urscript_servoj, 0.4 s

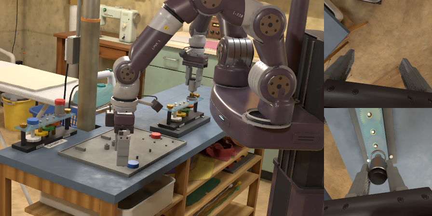R joints 85 34 26 79 0 42 42, 97 -635 172, 0 1 -100, 79 -61 -1, 35. L joints 1 16 42 86 0 36 -1, 444 193 180, 0 0 -100, 0 100 0, 94. Torso joints 821. Base. Camera 551 1513 712, -15 -95 -29, -99 13 8
servoj([1.4922, 0.5928, 0.4538, 1.3701, 0.0060, 0.7369, 0.7356]) # right
rq_move(159) # right
servoj([0.0149, 0.2804, 0.7297, 1.5038, 0.0011, 0.6285, -0.0158]) # left
rq_move(0) # left
set_torso([0.821])
set_base([0.000, 0.000, 0.0000])

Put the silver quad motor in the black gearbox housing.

servoj([1.4928, 0.6075, 0.4605, 1.3641, 0.0061, 0.7197, 0.7348]) # right
rq_move(255) # right
set_base([0.000, 0.000, -0.0002])
